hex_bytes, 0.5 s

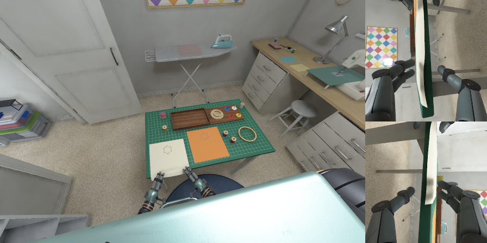R 26 819 213, -65 19 73, -13 -98 14, 46, tips 0 -32 145, 12 31 146, -12 31 147. L -133 818 181, 31 19 93, -6 98 -18, 46, tips 0 32 145, 12 -30 146, -12 -31 146. Base. Head -12 53. Camera 1587, 0 80 60, 100 0 0

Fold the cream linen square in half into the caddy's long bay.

82283C7E88AD8C77D5BB28008537FF8007AF8018007A48057177DB7557498D1835B728007AF7FF80084080180083A801800800800800800
